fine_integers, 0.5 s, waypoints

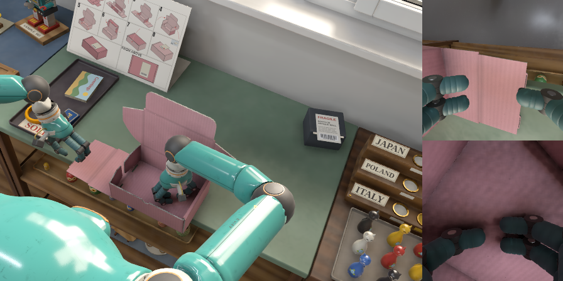R 465 -47 761, 0 0 -100, -70 72 0, 13, tips 0 -16 129, 12 15 130, -12 15 130. L 402 246 833, -1 -37 -93, 2 93 -37, 46, tips 0 32 129, 12 -31 131, -12 -31 131. Base. Camera -152 -328 1861, 61 20 -77, 44 -89 11
46464,-4735,76121,11779,-29115,-77,1333,0,-1574,12861,1151,1477,12979,-1152,1462,12980,40236,24589,83273,-330,-30767,5960,4577,0,3207,12933,1151,-3079,13058,-1151,-3080,13057,0,0,0

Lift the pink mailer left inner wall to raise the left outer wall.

46411,-4811,74871,11744,-29090,-76,205,0,-842,12431,1151,827,12651,-1152,809,12661,40289,24584,83155,-321,-30750,5946,4602,0,3211,12923,1152,-3129,13043,-1151,-3130,13042,-2,0,5
